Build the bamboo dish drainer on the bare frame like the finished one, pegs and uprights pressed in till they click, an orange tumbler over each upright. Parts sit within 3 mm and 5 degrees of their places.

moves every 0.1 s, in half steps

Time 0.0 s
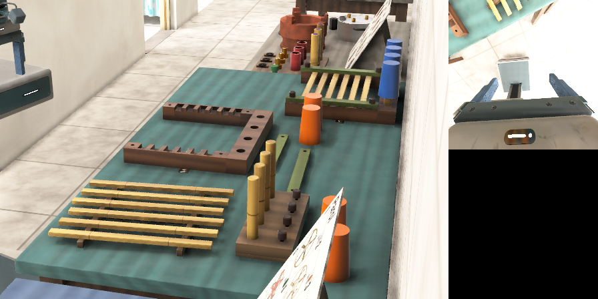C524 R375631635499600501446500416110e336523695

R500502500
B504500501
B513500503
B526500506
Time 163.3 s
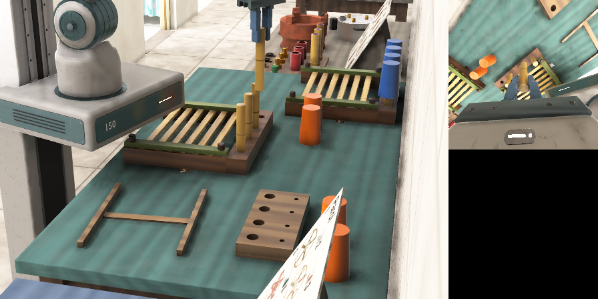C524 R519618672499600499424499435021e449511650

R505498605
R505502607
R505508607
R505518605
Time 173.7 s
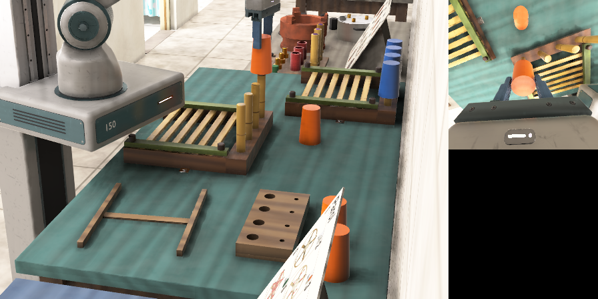C524 R522636721499600499451499413048e479527664

R500542500
R500582498
R500602498e545542519
R500596500
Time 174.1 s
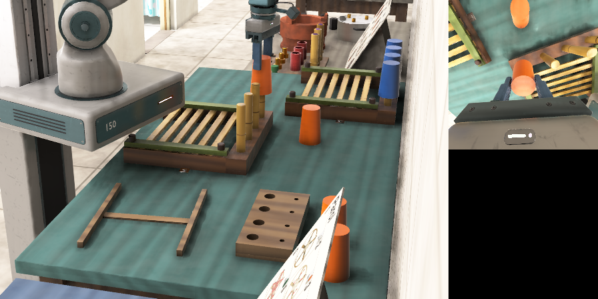C524 R522652721499600499451498413048e485533667

R498570500
R498540500
R498518500
R500510498
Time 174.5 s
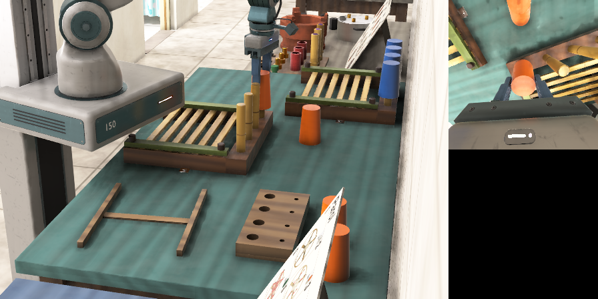C524 R522660721499600499451499413048e490538670

hold
hold
R500502500
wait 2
R500502500500500500514
hold
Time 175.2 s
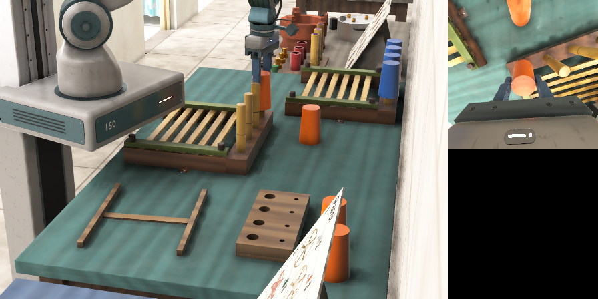C524 R522660721499600499451499413062e490538671

hold
hold
R500480500
R500444500
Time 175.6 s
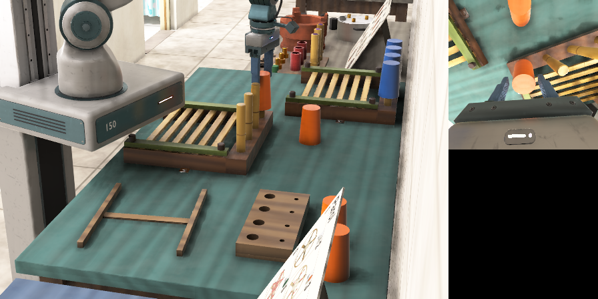C524 R523657721499600499451499413062e489537670

R519438488500506500500
R551466470500516500500
R576500456500522500500
R583522454500526500500e536530475
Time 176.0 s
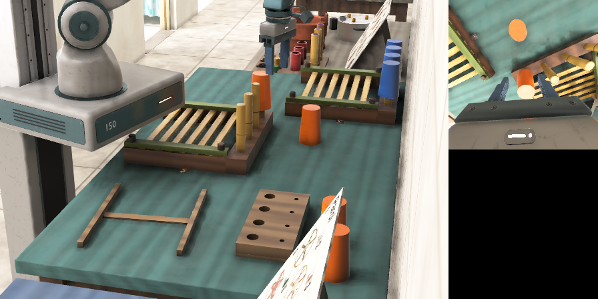C524 R532651715499600499442499418062e488535665

R581532453500526500508
R579538453500524500500
R572550460500522500500
R563562464500520500500
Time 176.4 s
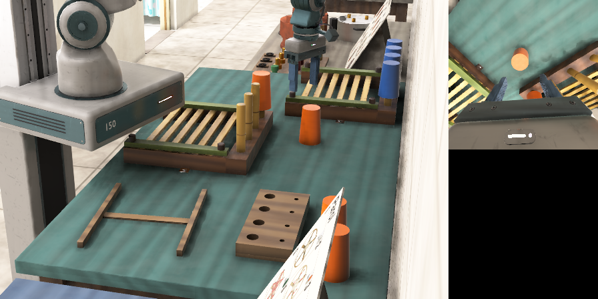C524 R550660704498600499427498432070e497545661

R544560474500514498500
R521546488
R502526498
hold
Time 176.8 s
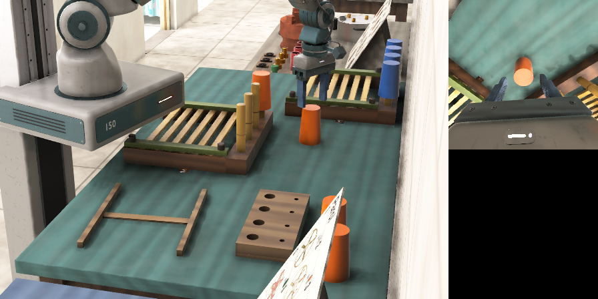C524 R554669701499600499424499435070e502552662

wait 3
R500502500
hold
hold
R500532500
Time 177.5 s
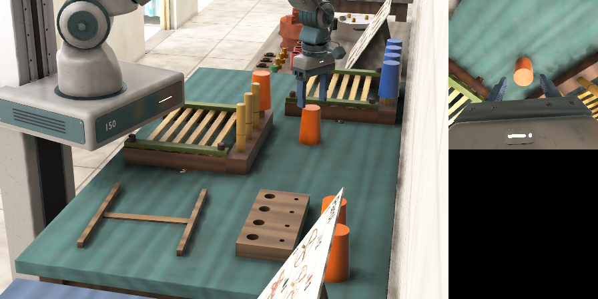C524 R554669701500600500424499435070e502552662

R500560500
R500550500
R500522500
R498506500
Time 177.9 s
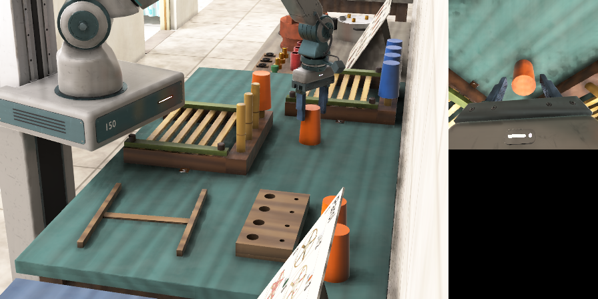C524 R554677701499600499424499435070e505557663

hold
hold
R500502500500500500472
hold
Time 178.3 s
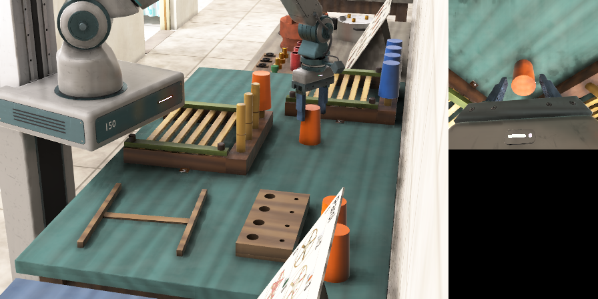C524 R554678701499600499424499435069e505557664

hold
hold
hold
R500502498500500500494
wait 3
R500456500e486474487
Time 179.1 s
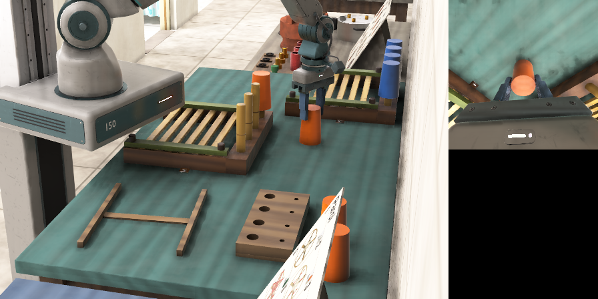C524 R554678701499600499424499435048e505557663

R498408500e470446478
R494388499
R488396500500502500500
R469406500500506502500
